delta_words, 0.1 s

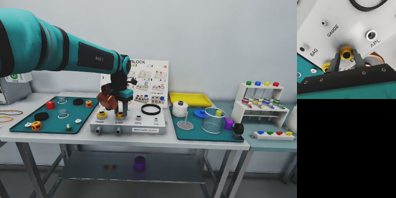R -115 356 619, 0 100 0, 87 0 -49, 40. Camera 436, 2 41 91, 100 -4 0

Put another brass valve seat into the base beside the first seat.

R left 5 up 26 cw 1
